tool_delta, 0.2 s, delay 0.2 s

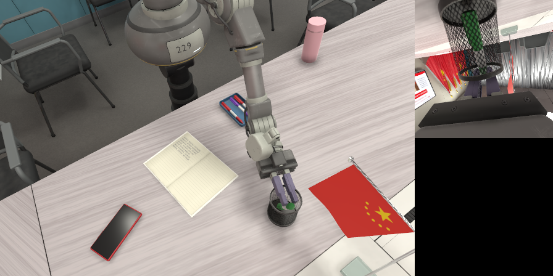R 137 649 287, 20 18 -96, 98 0 20, 16. Camera 762, -8 79 61, 99 11 0

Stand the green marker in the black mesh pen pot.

R500500500500500500509
